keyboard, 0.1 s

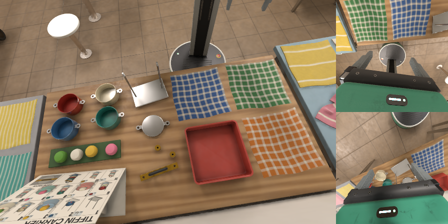R -187 374 626, 0 100 0, 99 0 -13, 110. L 250 384 539, 0 100 0, -99 0 13, 110. Base. Camera 763, -6 93 36, 100 6 0

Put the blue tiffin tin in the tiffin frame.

B 10 -14 0.7
